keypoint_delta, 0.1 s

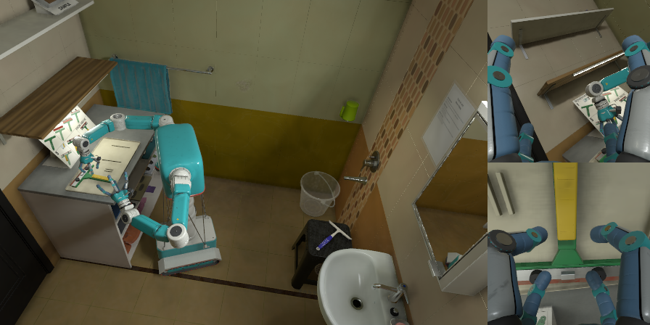R -881 1455 1425, 3 100 -5, -84 0 -54, 62, tips 0 -37 123, 38 0 123, 0 38 123, -38 0 123. L -599 1209 1115, -53 -52 67, 84 -18 52, 126, tips 0 73 123, 73 0 123, 0 -73 123, -73 0 123. Base. Camera 1541, 5 68 73, 100 -7 0

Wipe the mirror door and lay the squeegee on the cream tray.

R499492499505499504497499499i500500500m500500500r501500500 L500500500i500500500r500500500 B500500500
